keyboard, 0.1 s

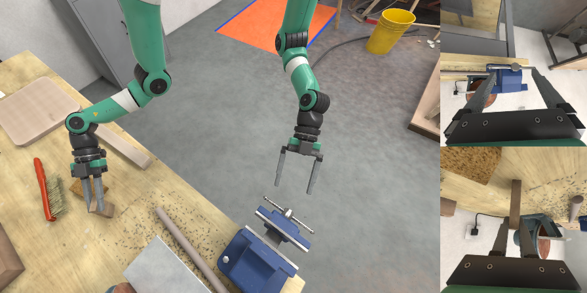R -390 559 142, 9 57 -81, 99 0 11, 18. L 183 559 196, -23 59 -78, 96 0 -28, 80. Base. Camera 1523, -5 86 52, 100 5 0

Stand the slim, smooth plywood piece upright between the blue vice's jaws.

R> a1 r12 w9 x18
